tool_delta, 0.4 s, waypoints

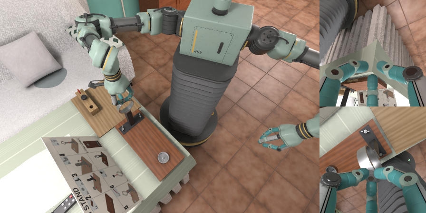R -164 612 391, 3 100 -2, 36 0 93, 11, tips 0 -15 145, 12 4 145, -13 5 145. L 466 744 242, -47 88 4, 55 33 -77, 16, tips 0 16 147, 14 -8 146, -14 -8 146. Base. Camera 1656, -1 87 50, 100 1 0

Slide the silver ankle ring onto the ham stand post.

R500500506501501501489t501518490i482485486m512490492 L500500500500500500499i500500500m500500500 B501499500
